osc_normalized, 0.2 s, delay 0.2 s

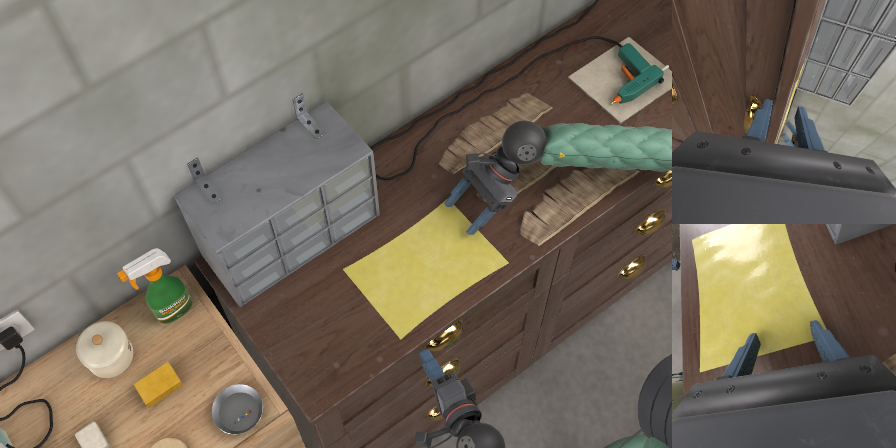R 720 91 19, 6 69 -72, 100 -9 0, 71. L 510 346 1, 96 -17 -21, 21 0 98, 33. Camera -16 746 1667, 46 -23 -86, -57 -81 -9

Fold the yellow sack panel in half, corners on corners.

[-0.145, -0.004, -0.006, 0.005, 0.000, 0.001, -0.24, 0.022, -0.012, 0.005, 0.000, 0.000, 0.000, 0.53]
